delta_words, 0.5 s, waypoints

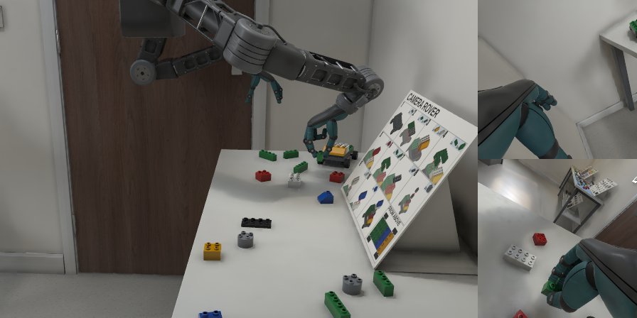R 228 378 1328, -1 100 -1, -96 0 28, 12, tips 15 32 125, 24 59 126, 6 60 125, -10 41 62. L 96 329 1856, 1 100 0, -100 1 -6, 96, tips 15 12 123, 21 -106 124, 4 -106 125, -13 -107 122. Base. Camera 449, 0 29 96, 100 -1 0

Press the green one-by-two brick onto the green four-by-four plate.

R right 22 up 21 away 43 cw 22 close 12t500506498i499497499m500497499r500500499 L right 0 B500500500
